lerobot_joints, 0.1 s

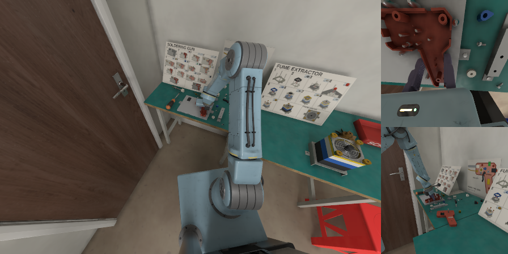R joints 10 45 12 109 -69 18 -107, 611 -34 32, 32 -11 -94, -33 -95 0, 39. Torso joints 512. Head -9 55. Camera 11 174 688, 57 -9 -82, -15 -99 0
{"j1.pos": 10.1, "j2.pos": 45.0, "j3.pos": 11.8, "j4.pos": 109.4, "j5.pos": -69.3, "j6.pos": 17.7, "j7.pos": -106.9, "grip.pos": 54, "t1.pos": 511.7, "pan.pos": -8.5, "tilt.pos": 55.0}

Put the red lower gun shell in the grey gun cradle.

{"j1.pos": 10.1, "j2.pos": 45.0, "j3.pos": 11.8, "j4.pos": 109.4, "j5.pos": -69.3, "j6.pos": 17.7, "j7.pos": -106.9, "grip.pos": 75, "t1.pos": 511.6, "pan.pos": -8.6, "tilt.pos": 55.0}
